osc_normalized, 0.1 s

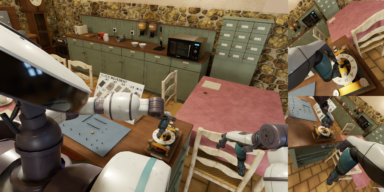R 495 -456 250, -1 0 -100, 87 50 -1, 119, tips 21 -14 152, 30 130 154, 6 130 155. L 712 -133 130, -1 1 -100, -99 15 1, 1, tips 24 -41 133, 27 -70 136, 9 -56 79. Base. Camera -108 -245 837, 83 25 -50, 30 -95 3

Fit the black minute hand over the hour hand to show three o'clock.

[0.000, 0.000, 0.000, 0.000, 0.000, 0.000, -1.00, 0.000, 0.000, 0.000, 0.000, 0.000, 0.000, 0.000, 0.000, 0.000, 0.000, -0.003, -0.013, 0.000, 0.000, 0.000, 1.00, 0.000, 0.000, 0.000, 0.000, 0.000, 0.000, 0.000, 0.000, 0.000, 0.000, 0.000, 0.000]
